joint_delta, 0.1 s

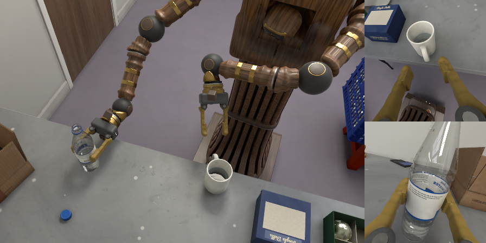R joints 50 42 97 47 98 -38 -13, 688 -450 85, 100 -7 1, -7 -100 0, 56. L joints 72 -16 79 75 33 106 120, 471 -97 130, 65 35 -67, 48 -88 0, 50. Torso joints 423. Camera 1031 -15 888, -58 -20 -79, -39 92 5

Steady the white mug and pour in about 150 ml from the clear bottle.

R501498499496498500503540
